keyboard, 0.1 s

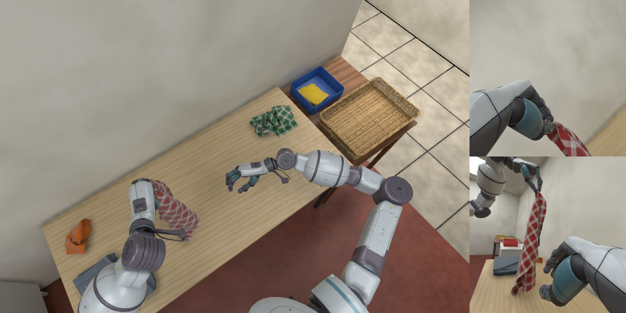R -41 1216 430, -52 75 -41, -85 -50 15, 27, tips 21 34 153, 30 81 154, 6 82 154. L -301 874 304, -17 86 47, 28 50 -82, 0, tips 21 -48 154, 28 -66 155, 8 -59 154. Base. Camera 1500, -3 90 43, 100 4 0

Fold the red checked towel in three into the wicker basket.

R> x1 B 0 7 0.0
